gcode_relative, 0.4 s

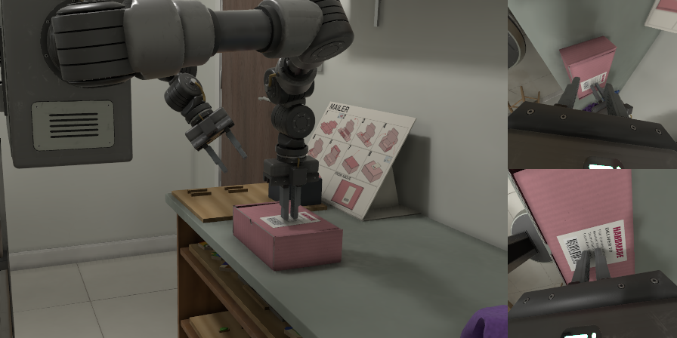R 513 26 890, 3 6 -100, 100 -3 3, 12. L 451 209 973, 43 -51 -74, 79 -19 59, 45. Camera -58 -1097 1264, 39 90 -22, 92 -39 2

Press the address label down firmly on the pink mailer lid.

T1 G91 G1 X-3.9 Y-0.1 Z-6.5
T2 G91 G1 X0.0 Y-0.1 Z0.0
